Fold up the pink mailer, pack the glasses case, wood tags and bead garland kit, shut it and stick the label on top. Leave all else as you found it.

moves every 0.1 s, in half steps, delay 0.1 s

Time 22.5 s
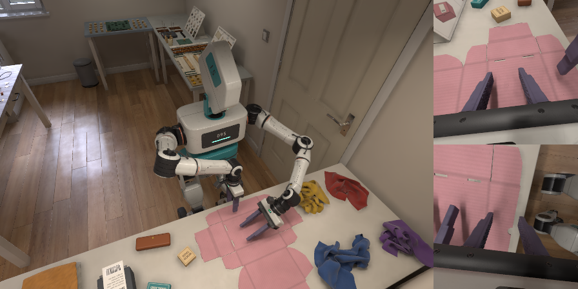C544 R525758408503600492462509592056e459658389 L537758373429564471462500593057e613702461

L500530500
L501520501
hold
hold
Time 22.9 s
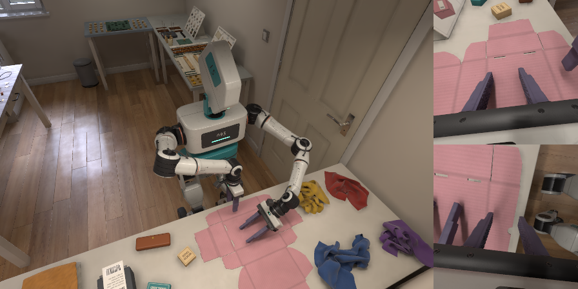C544 R525757408504600491462509592056e459658389 L537761372428563470462500592056e612706461

L502520504
R501504499 L502522504
R503516497 L502530504
R503530497 L502540504
R503532497 L503548506
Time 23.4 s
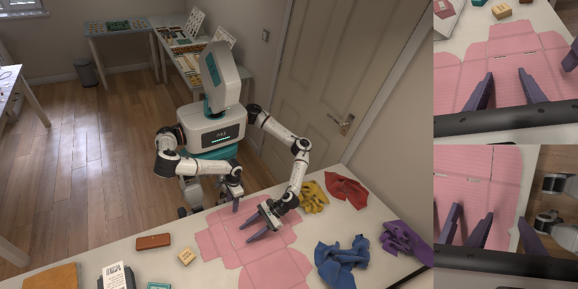C544 R525759408503600491462509592056e460659389 L537761372428562470461500592056e612706461

R503526494 L504554507
R503514494 L504556510
R504506493
R505506489
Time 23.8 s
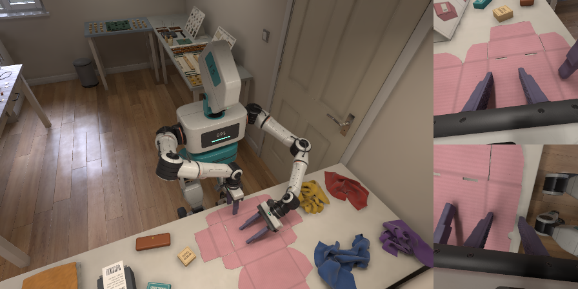C544 R526763408503600491462509592056e462662388 L537761371427561469461500592056e612708461

R508506483
R509506479
R508504477
R508498480
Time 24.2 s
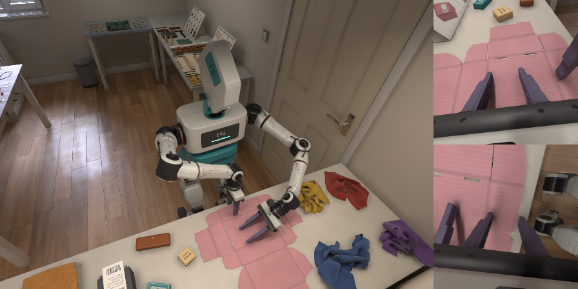C544 R526764407503600493461508592057e461663387 L537761372427560469461500592056e612708462

R505490486
R505482486
R507480484
R507480484
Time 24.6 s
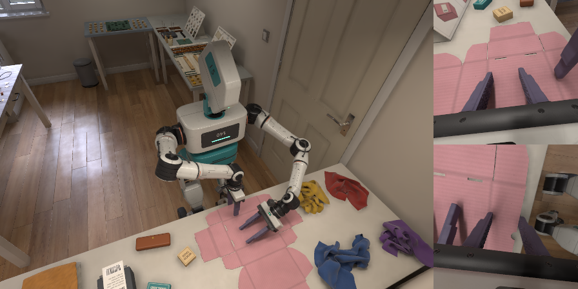C544 R527762406503600493462508592058e461662387 L537761372426560469461500592056e612708462

R507480481
R507486484
hold
R505496486
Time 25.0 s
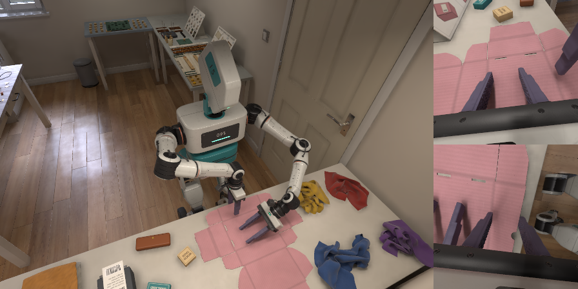C544 R527759405503600493462508592058e460661388 L537761371426560469461500592056e612708462

hold
R505496486
R507488481
R509480479
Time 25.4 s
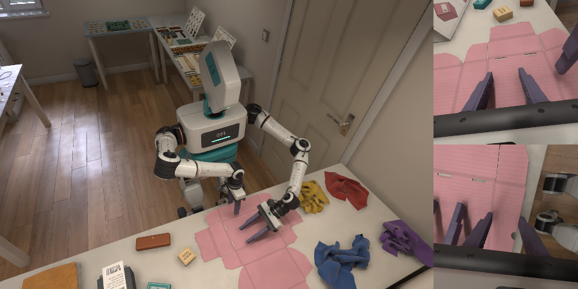C544 R527758405503600493462508592058e460661388 L537761371427560469461500592056e612708462

R509478476e494484506
R511480471
R507484481
R508484483
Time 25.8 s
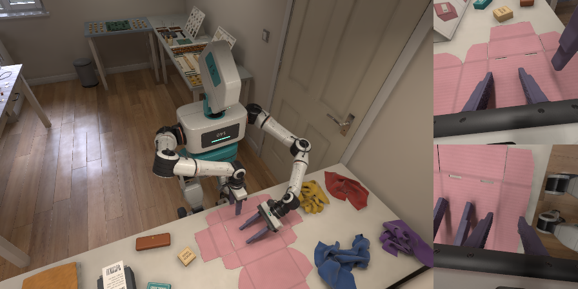C544 R528754402504600492462509592056e459659388 L537761371426560469461500592056e612708461

R509486481
R507486484499500499500
R497476503484500493500
R489470523470500488500
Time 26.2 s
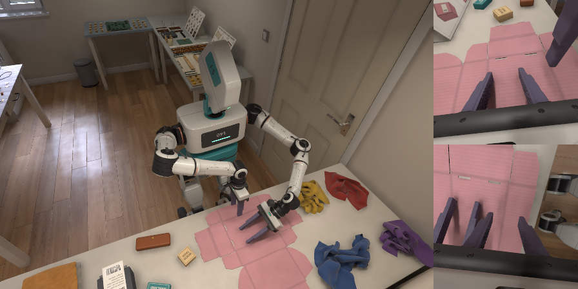C544 R530750399504599491462510592056e458658389 L537761371426560469461500592056e612708462

R485488536460500484500
R485516536460500484500
R488532530470500488500
R491540521481500493500e559494523
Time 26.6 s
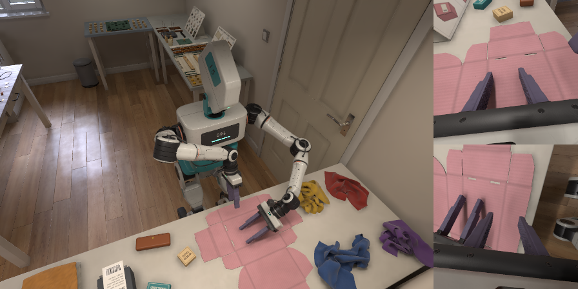C544 R526749407516591462465541584056e465646398 L537761371426560469461500592056e612708462

R496546510493500496500
R501548499499500499500
R505532486
R509508476
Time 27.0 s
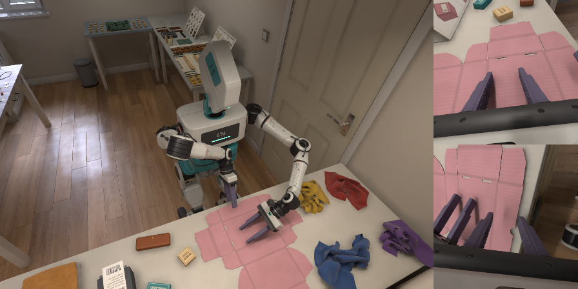C544 R525758409518588456466548581056e472649398 L537761371427560469461500592056e612708462

R511490471
R513478469503500500494
R513476469504500501500
R512480470509500503480
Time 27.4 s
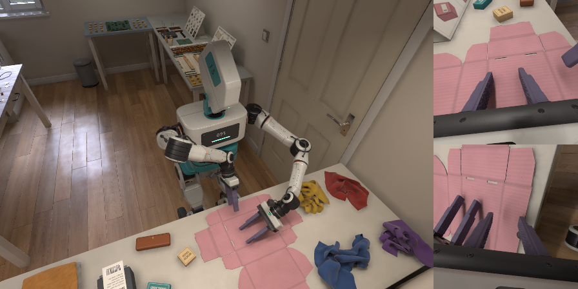C544 R527755404518588456466547581056e469649397 L537761371426560469461500592056e612708462

R511492471520500508500
R511502474531500513483
R508512480539500517500
R507516484541500517492
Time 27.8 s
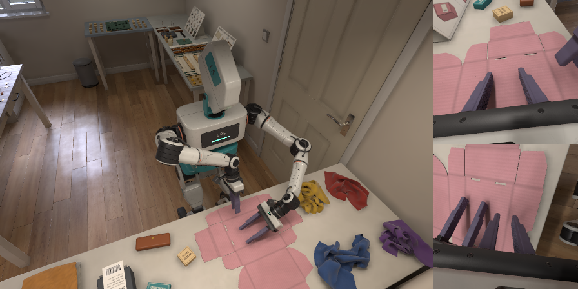C544 R530752398513594469464533587020e462650394 L537761371427560469461500592056e612708462

R503516491540500516500
R500512500533500512488
R500508500519500507500
hold
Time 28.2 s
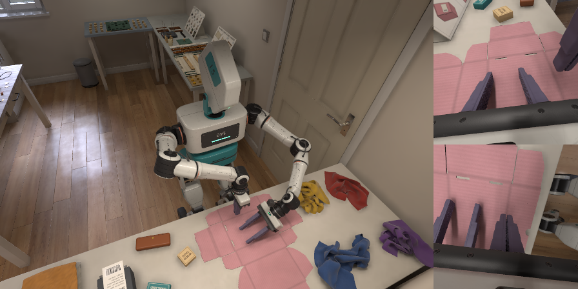C544 R530755397501600497462503592000e460660388 L537761371427560469461500592056e612708462

hold
hold
hold
hold
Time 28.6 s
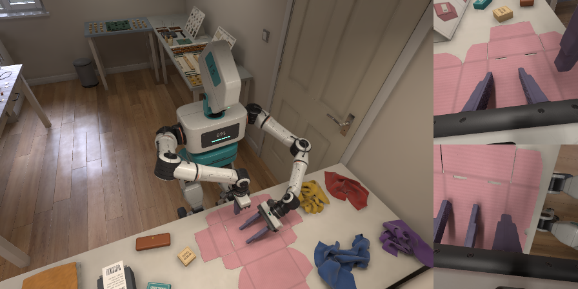C544 R530755397500600499462501592000e460661388 L537761371427560469461500592056e612708462

hold
R503504494
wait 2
R501504496
hold
R500504497500500500540e502492504
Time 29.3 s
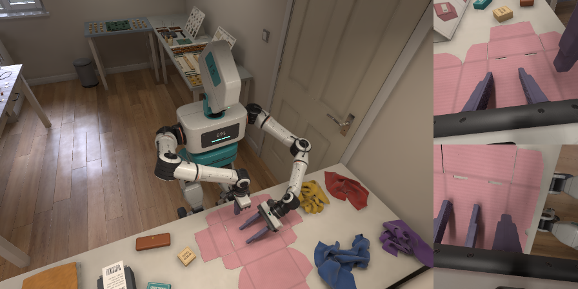C544 R530755397500600499462501592000e460662388 L537761371427560469461500592056e612708462

R492508520494500497540
R483512544486500495540
R479518549487500496540
R484522540494500497540
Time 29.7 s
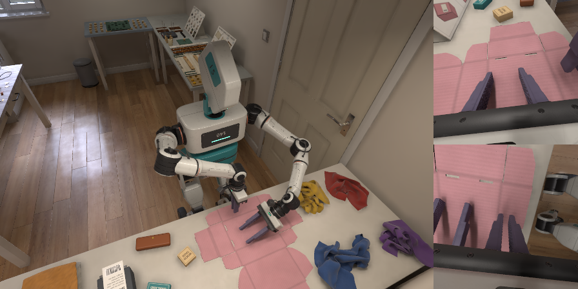C544 R528757403503600492462508592023e460658389 L537761371427560469461500592056e612708462

R491526521500500500522
R497528506
R501526496
R503522494
